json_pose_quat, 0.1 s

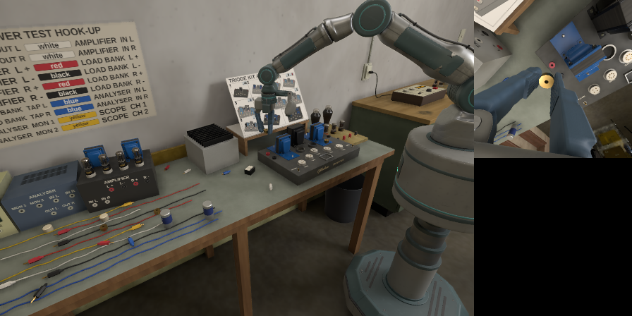R 669 240 161, 1 0 -100, -95 -33 -1, 22. Base. Camera 82 1067 589, 61 -63 -49, -74 -67 -7
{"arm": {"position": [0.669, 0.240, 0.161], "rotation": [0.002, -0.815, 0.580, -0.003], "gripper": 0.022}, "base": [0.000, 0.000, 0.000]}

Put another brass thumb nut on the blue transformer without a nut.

{"arm": {"position": [0.674, 0.217, 0.164], "rotation": [-0.001, -0.899, 0.438, -0.005], "gripper": 0.000}}
